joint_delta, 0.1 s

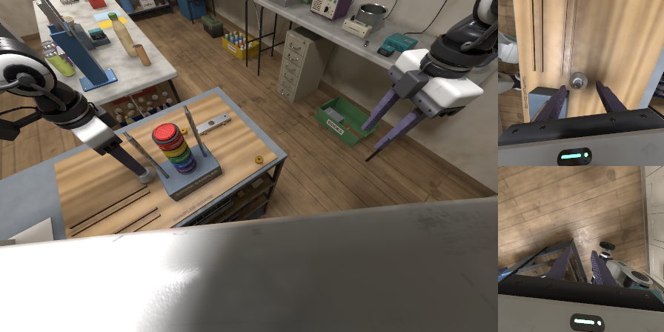R joints 118 74 -109 117 -80 94 -53, 378 -350 162, 0 0 -100, -100 -8 0, 50. L joints 113 62 -120 115 -84 78 6, 406 296 89, 0 0 -100, 69 73 0, 74. Torso joints 373. Base. Head -6 60. Camera 136 -7 484, 49 -5 -87, -10 -99 0

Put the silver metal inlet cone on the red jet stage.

R500500500500500500500500 L481495495505483481513500 B500500500
